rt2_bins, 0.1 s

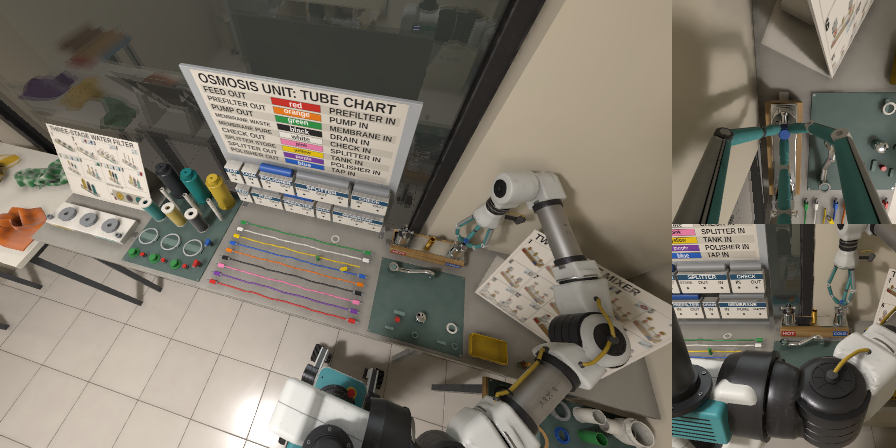R 659 -244 137, 0 0 -100, -91 42 0, 13, tips 0 -12 199, 11 6 199, -12 7 199. Base. Camera 101 16 972, 47 19 -86, 36 -93 -1

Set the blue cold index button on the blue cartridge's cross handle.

0 129 128 126 128 128 128 255 128 128 128 128 128 128 128 128 128 128 128 128
